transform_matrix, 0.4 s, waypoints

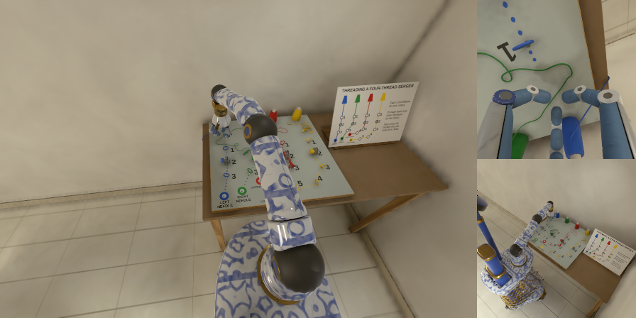R 702 152 817, 10 3 -99, 77 63 10, 20, tips 0 -18 133, 16 9 132, -16 9 133. Base. Head -6 51. Camera 15 143 1457, 62 -7 -78, -11 -99 0
matrix: -0.629 0.771 0.101 0.702 0.776 0.630 0.028 0.152 -0.041 0.096 -0.995 0.817; gripper: 0.020; thumb: 0.000 -0.018 0.133; index: 0.016 0.009 0.132; middle: -0.016 0.009 0.133
base: 0.000 0.000 0.000
head: -0.113 0.897

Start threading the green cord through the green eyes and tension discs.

matrix: -0.629 0.771 0.101 0.705 0.777 0.629 0.028 0.153 -0.041 0.096 -0.995 0.812; gripper: 0.021; middle: -0.017 0.009 0.133
head: -0.111 0.897
